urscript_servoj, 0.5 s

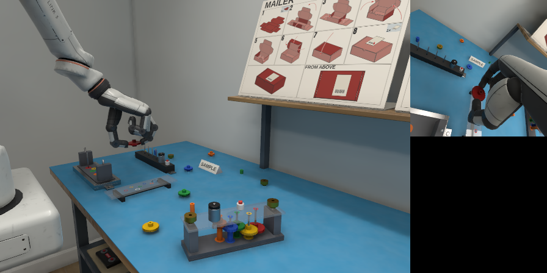R joints -41 4 137 -80 39 103, 474 222 122, 6 -2 -100, 97 -22 6, 19, tips 24 39 154, 24 93 156, 9 64 89, -15 61 79, -32 60 72. Torso joints 528. Base. Camera 93 -605 361, 61 76 -23, 78 -62 -1
servoj([-0.7222, 0.0703, 2.3878, -1.4039, 0.6863, 1.7969])
rq_move(220)
set_thumb([0.024, 0.039, 0.154])
set_index([0.024, 0.093, 0.156])
set_middle([0.009, 0.064, 0.089])
set_ring([-0.015, 0.061, 0.079])
set_little([-0.032, 0.060, 0.072])
set_torso([0.528])
set_base([0.000, 0.000, 0.0000])

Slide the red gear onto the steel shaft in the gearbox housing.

servoj([-0.9884, 0.1653, 2.2616, -1.3140, 0.7815, 1.7647])
rq_move(249)
set_thumb([0.025, 0.045, 0.152])
set_index([0.025, 0.087, 0.154])
set_middle([0.009, 0.063, 0.089])
set_little([-0.031, 0.060, 0.072])
set_base([0.000, 0.000, 0.0001])
